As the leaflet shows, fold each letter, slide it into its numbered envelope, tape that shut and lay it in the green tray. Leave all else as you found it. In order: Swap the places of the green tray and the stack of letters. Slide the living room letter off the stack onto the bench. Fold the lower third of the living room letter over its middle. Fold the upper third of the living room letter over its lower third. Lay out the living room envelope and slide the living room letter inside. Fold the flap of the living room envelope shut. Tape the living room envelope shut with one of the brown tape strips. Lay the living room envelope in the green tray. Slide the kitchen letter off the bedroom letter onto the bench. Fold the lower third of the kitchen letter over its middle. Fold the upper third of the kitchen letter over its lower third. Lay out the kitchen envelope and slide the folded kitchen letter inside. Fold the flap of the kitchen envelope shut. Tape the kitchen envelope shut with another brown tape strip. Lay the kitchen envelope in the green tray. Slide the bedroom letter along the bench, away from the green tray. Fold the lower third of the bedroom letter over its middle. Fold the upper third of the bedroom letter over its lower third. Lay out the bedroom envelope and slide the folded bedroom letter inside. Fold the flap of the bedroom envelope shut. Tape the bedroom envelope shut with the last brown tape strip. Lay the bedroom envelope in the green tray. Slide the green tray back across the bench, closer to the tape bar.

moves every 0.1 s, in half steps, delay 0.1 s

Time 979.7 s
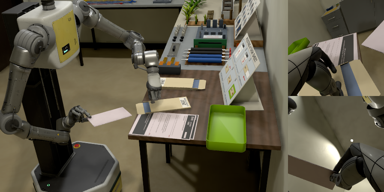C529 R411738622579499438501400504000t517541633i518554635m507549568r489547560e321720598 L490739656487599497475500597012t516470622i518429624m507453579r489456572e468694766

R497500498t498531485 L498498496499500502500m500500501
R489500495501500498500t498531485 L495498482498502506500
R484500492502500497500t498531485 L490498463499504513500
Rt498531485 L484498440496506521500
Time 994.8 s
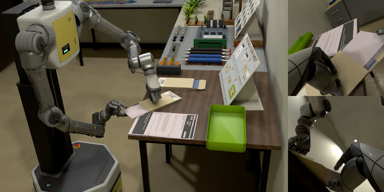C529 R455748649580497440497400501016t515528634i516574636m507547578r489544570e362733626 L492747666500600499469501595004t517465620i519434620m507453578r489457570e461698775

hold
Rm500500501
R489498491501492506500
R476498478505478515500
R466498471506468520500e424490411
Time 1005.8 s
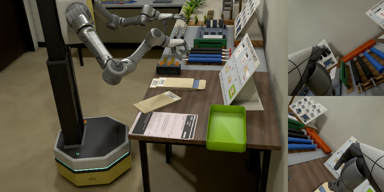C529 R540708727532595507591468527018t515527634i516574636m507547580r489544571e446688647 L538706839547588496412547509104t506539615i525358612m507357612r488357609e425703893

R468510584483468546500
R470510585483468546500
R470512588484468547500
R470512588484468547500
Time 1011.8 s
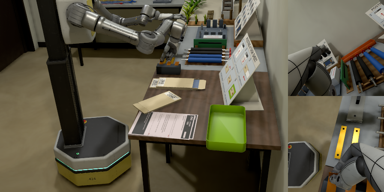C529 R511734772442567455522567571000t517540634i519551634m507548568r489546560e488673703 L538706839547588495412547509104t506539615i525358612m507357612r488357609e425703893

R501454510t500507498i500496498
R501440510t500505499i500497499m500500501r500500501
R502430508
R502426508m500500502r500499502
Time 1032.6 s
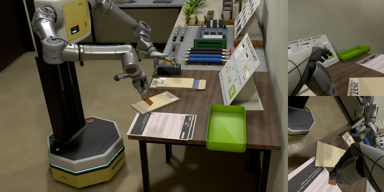C529 R482717631529594483499518598000t518545634i518557635m507548568r489546561e386642618 L513721700512581443419542542104t506536617i525362616m507362616r489365616e478700827

R492506523474456496500t501511496 L593508552501498529500
R491508522473456497500t501511496e517488506 L580506546501498524500
R491508522473456497500t501511496 L562502537502498520500
R491506522473456497500t501511496 L535500523
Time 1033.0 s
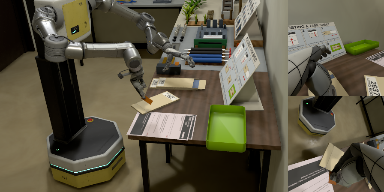C529 R481719635538589477470536588000t518545634i518557635m507549568r489546560e389641619 L531723710496582443412524540104t506539615i525357612m507357612r488357609e486688835

R491506522474456496500t501511496 L511496509501500503500
R491506522474456496500t501511496
R491508522474456496500t501511496 L497498501
R491508522473456497500t501511496
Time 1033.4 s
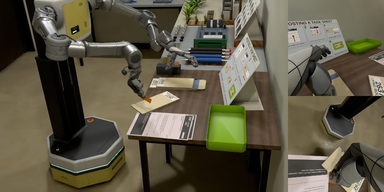C529 R480720639548584475448550569000t518545634i518557635m507549568r489546560e390639619 L534723712493582443411521541104t506539615i525357612m507357612r488357609e488684836

R492508521473456497500t501511496
R492506521473456494500t501511496
R492508521474456496500t501511496
R490508520474454496500t501511496
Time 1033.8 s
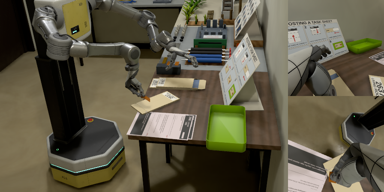C529 R479722643558578476432563539000t518545634i518557635m507549568r489546560e391639620 L534723712494582443411521541104t506539615i525357612m507357612r488357609e488684836

R490508520474456496500t501511496e511496505
R490508520473456494500t501511496e511496505
R493506519473456494500t501511496e505506503
R491508518474456496500t501511496e505512503
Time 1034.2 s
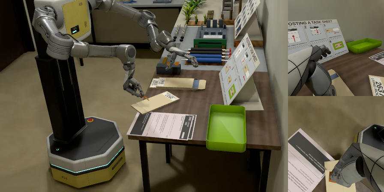C529 R478724648568571484428569498000t518545634i518557635m507549568r489546560e393639620 L534723712494582443411521541104t506539615i525357612m507357612r488357609e488684836

R491512518476458497500t501511496
R490528520479464496500t501511496
R490540520483474496500t501511496
R489550517t501511496
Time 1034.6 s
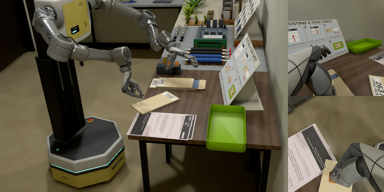C529 R477728652573568492434568467000t518545634i518557635m507549568r489546560e393641620 L534723712494582443411521541104t506539615i525357612m507357612r488357609e488684836

R492548512498496499500t501511496
R496530507t501511496i502487495
R496510502500500500500t501511496
hold
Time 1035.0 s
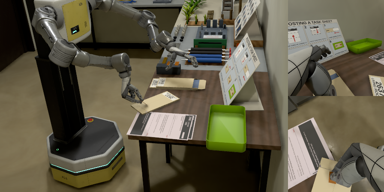C529 R476736654574567494436567463000t518545634i519557635m507549568r489546560e394648622 L534723712494582443411521541104t506539615i525357612m507357612r488357609e488684836

hold
hold
hold
L498498499
L497500498
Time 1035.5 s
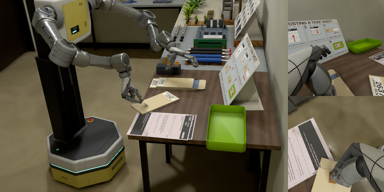C529 R475736654574567494436567463000t518545634i519557635m507549568r489546560e394648622 L534723712494582443411521541104t506539615i525357612m507357612r488357609e488684836

hold
hold
hold
R496504500 L487502475
R492510497 L475506446e502518449
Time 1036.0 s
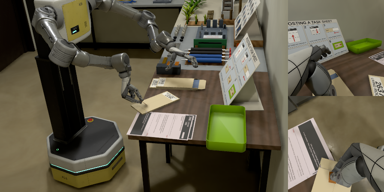C529 R476736654574567494436567463000t518545634i519557635m507549568r489546560e394648622 L534724712494582443411521541104t506539615i525357612m507357612r488357609e488684836

R492514495 L463508420e498526425
R492512495 L459510405e493532410
R490512496 L451514398e488534400
R490510496 L451514398e483530399
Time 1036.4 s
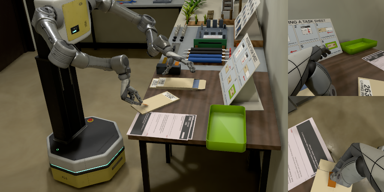C529 R474739653574567494436567463000t518545634i519557635m507549568r489546560e393649622 L528726697493582443411521541104t506539615i525357612m507357612r489357609e487689822

R492510497 L453512399e480526397
R492510497 L454512397e476522397
L456512398e472516395
L455512400e467512396
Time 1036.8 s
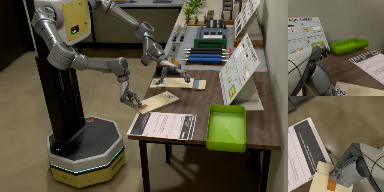C529 R473741652574567494436567463000t518545634i519557635m507549568r489546560e392651621 L518729675493582443411521541104t506539615i525357612m507357612r489357609e483694802

L455512400e461508394
L455514403e457504397
L457520423e455504414
L457528444e455508436
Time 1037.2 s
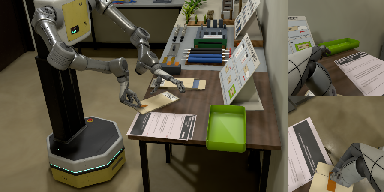C529 R473741652574567494436567463000t518545634i519557635m507549568r489546560e392651621 L509732654493582443411521541104t506539615i525357612m507357612r489357609e476696781

L465532466e461512456
L472534480e467516470
R501498503 L482534491e472514480
L489530498e478510486
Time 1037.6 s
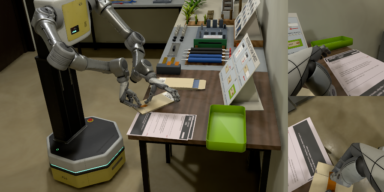C529 R473741652574567494436567463000t518545634i519557635m507549568r489546560e392651621 L501739644494582443411521541104t506539615i525357612m507357612r489357609e468698771

L494516501e486504491
R499500502 Le492504495
hold
hold
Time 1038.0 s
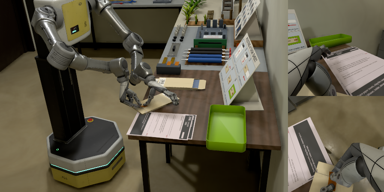C529 R473741652574567494436567463000t518545634i519557635m507549568r489546560e392651622 L500742644492582444411520541104t506539615i525357612m507357612r489357609e466699770

hold
L498506503496498495500
R501498503
R502498504
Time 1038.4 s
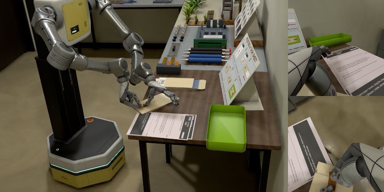C529 R473742652574567494436567463000t518545634i519557635m507549568r489546560e392651621 L500743644492583444411519541104t506539614i525357612m507357612r489357609e466699769

hold
hold
R501498503
hold
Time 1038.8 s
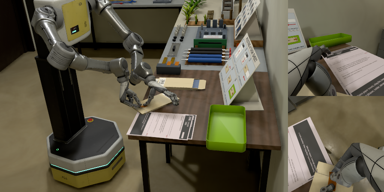C529 R473741652574567494436567463000t518545634i519557635m507549568r489546560e392651622 L500743644492583445411519541104t506539615i525357612m507357612r489357609e466699769

Rt501506498i500493497
Rt500501500i500499500
Rt500499500i500501500
hold
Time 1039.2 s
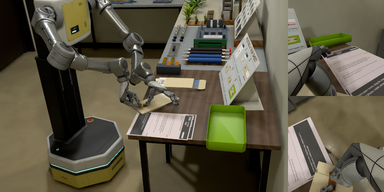C529 R473741652574567494436567463000t518545634i518557635m507549568r489546560e392651622 L500743644492583445411519541104t506539615i525357612m507357612r489357609e466699769

Rt500499500i500501500
Rt500499500i500501500
Rt499495500i500505500m500500501
Rt499493500i499508499m500500502r500498505
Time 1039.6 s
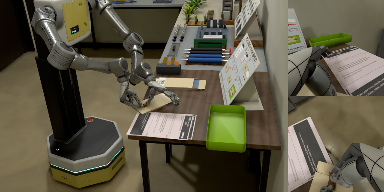C529 R473741652574567494436567463000t517543634i518559636m507549568r489546560e392651622 L500743644492583445411519541104t506539614i525357612m507357612r489357609e466699769

Ri498509499m500499507r500499506
Ri498507499m500499505r500499506
Ri498505500m500499507r500499506
Rt500499500m500500506
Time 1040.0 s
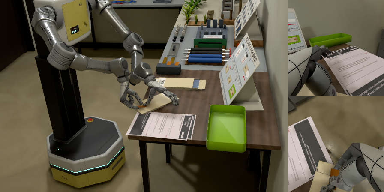C529 R473741652574567494436567463004t516536634i517566634m507548573r489545566e392651622 L500743644492583444411519541104t506540614i525357612m507357612r489357609e466699769

Rm500500506r500499503
Ri499502501m500500502
Ri499502502m500500501r500500501
hold
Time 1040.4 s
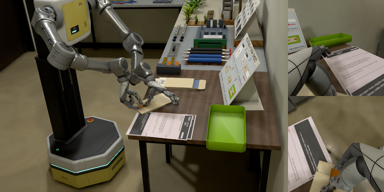C529 R473741652574567494436567463005t516536634i517567634m507547580r489543571e392651622 L500743644492583444411519541104t506540614i525357612m507357612r489357609e466699769

hold
Ri499502501
hold
R502498501
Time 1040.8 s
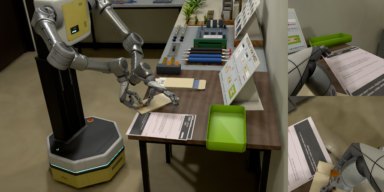C529 R473741652574567494436567463005t516536634i517566635m507547580r489544571e392651622 L500743644492583444411519541104t506540614i525357612m507357612r489357609e466699769

R503496502
hold
R502496504
R502496504i499501500
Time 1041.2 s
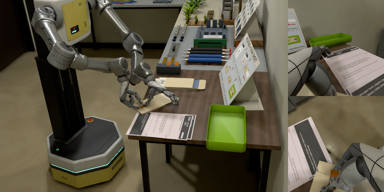C529 R473741652574567494436567463005t516536634i516567636m507547580r489544571e392651622 L500743644492583444411519541104t506540614i525357612m507357612r489357609e466699769

R497494501i499500500
R488492492i500499499
R480492487i500498499
R475492487
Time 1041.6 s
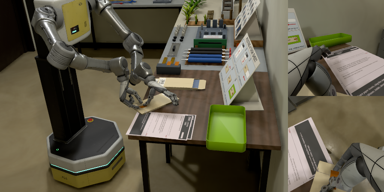C529 R472740652574567494436567463005t516536634i516567636m507547580r489544571e391650621 L500743644492583444411519541104t506540614i525357612m507357612r489357609e466699769

R475492487
R477492488
R477494488
R478494486
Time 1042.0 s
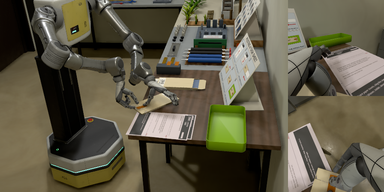C529 R467739649574567494436567463005t516536634i517566635m507547580r489544571e386648619 L500743644492583444411519541104t506540614i525357612m507357612r489357609e466699769

R481494488
hold
R497498501
hold
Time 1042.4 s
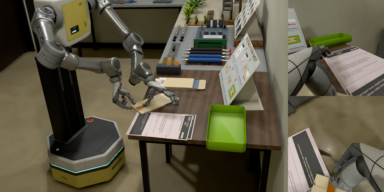C529 R464738646574567494436567463005t516536634i517566635m507547580r489544571e382647617 L500743644492583444411519541104t506540614i525357612m507357612r489357609e466699769

hold
R504488479498510503500
R507476455496520510500 L501502503t500499501
R511468441497528512500 L496490500
R513466442500534512500 L492478495
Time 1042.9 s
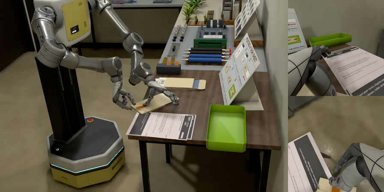C529 R464736643572568490433566466005t516535634i517566635m507547580r489544571e383644617 L500743644492583444411519541104t506540614i525357612m507357612r489357609e466699769

R513470454508540510500 L481480488
R512474470515544507500 L474492486
R512478484519548503500 L479510492t500501499
R513482491522548502500 L492518497
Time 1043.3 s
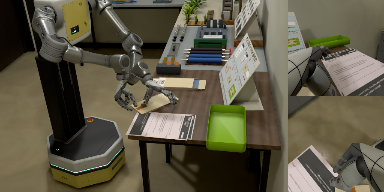C529 R467730631561575474421561491005t516535634i517566635m507547580r489544571e386639618 L496740641494582443411521540104t506539615i525357612m507357612r489357609e464700768

R513484494525548502500 L496502500e500496493
R513484494526548500500 L491482499
R513484494526548500500 L482484491
R511484493526548500500 L475494487
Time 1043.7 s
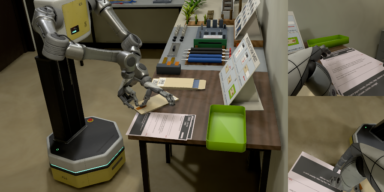C529 R469728629551580468423559524005t516535634i517566635m507547580r489544571e388638618 L495741640494582443411521540104t506539614i525357612m507357612r489357609e464699767

R511484493526546500500 L482512491
R511484493526546500500 L493520500
R513484494526548500500 L498514503
R513484494526548500500
